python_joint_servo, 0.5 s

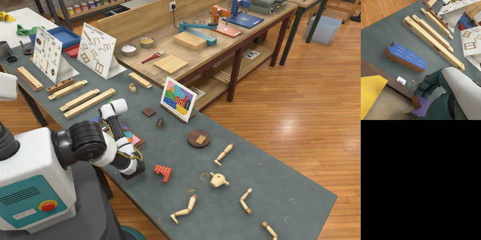R joints 8 21 106 29 -74 -14, 482 -297 931, 4 -2 -100, 94 33 3, 30, tips 15 22 124, 24 66 126, 6 67 126, -10 42 56, -22 42 51. Torso joints 453. Base. Camera -519 -246 1887, 64 -30 -71, -43 -90 0
arm.servo_j([0.136, 0.358, 1.843, 0.511, -1.297, -0.238])
arm.gripper.move(0.030)
arm.move_thumb(0.015, 0.022, 0.124)
arm.move_index(0.024, 0.066, 0.126)
arm.move_middle(0.006, 0.067, 0.126)
arm.move_ring(-0.010, 0.042, 0.056)
arm.move_little(-0.022, 0.042, 0.051)
torso.move(0.453)
base.move(0.000, 0.000, 0.000)

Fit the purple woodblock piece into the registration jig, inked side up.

arm.servo_j([0.126, 0.335, 1.814, 0.483, -1.263, -0.242])
arm.gripper.move(0.015)
arm.move_thumb(0.017, 0.042, 0.120)
arm.move_index(0.022, 0.056, 0.123)
arm.move_middle(0.006, 0.057, 0.122)
arm.move_ring(-0.011, 0.042, 0.056)
arm.move_little(-0.021, 0.042, 0.051)
